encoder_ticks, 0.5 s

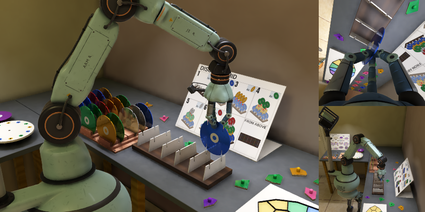R joints 108 27 97 9 60 -38, -165 -480 181, 0 2 -100, 26 -97 -2, 0, tips 0 -8 146, 5 4 145, -6 4 146. Torso joints 257. Base. Camera -989 232 687, 79 -47 -38, -51 -86 1
3281,2350,3154,2153,2732,1615,0,0,-8,146,5,4,145,-6,4,146,257,0,0,2048

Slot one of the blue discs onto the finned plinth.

3274,2383,3172,2158,2687,1609,22,1,14,132,-18,-10,125,19,-11,125,257,0,0,2048
